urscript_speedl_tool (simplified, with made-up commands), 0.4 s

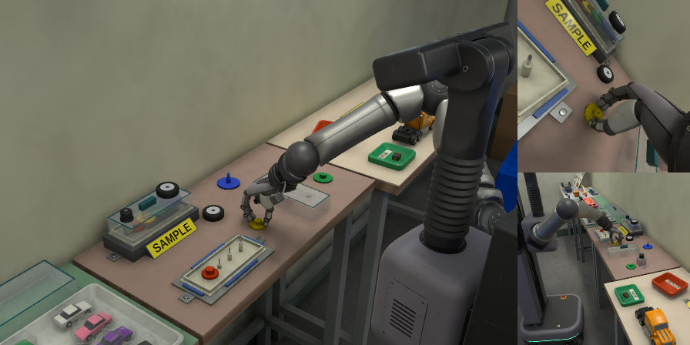R 8 694 1030, 0 100 0, -81 0 59, 24, tips 12 21 105, 20 58 105, 5 58 106, -8 34 55. Base. Camera 712, 1 49 87, 100 -1 0

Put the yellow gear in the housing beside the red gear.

speedl(in_tool([0.000, 0.000, 0.000, 0.00, 0.00, 0.00]), a=5)
rq_move(231)
set_thumb([0.000, 0.017, 0.000])
set_index([0.000, -0.016, 0.000])
set_middle([0.000, -0.020, 0.000])
set_ring([0.000, 0.000, 0.000])
set_base([0.000, 0.000, 0.000])
